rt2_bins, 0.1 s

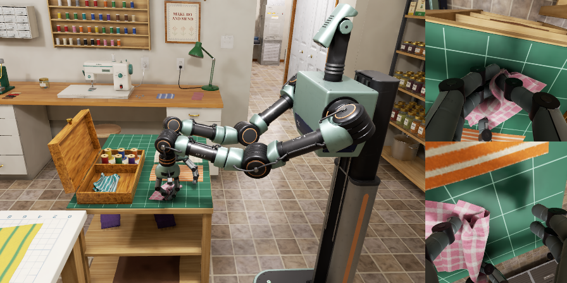R 585 -48 890, -19 26 -95, -95 22 24, 84, tips 0 -51 146, 12 50 147, -12 50 147. L 639 48 887, 0 -12 -99, 99 11 -1, 0, tips 0 7 146, 12 -4 148, -12 -4 146. Base. Camera 570 1143 1582, -8 -92 -40, -100 7 3

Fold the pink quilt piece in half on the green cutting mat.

0 128 128 128 128 128 128 83 128 128 128 128 128 128 128 128 128 128 128 128 128 128 128 255 128 128 128 128 128 128 128 128 128 128 128 128
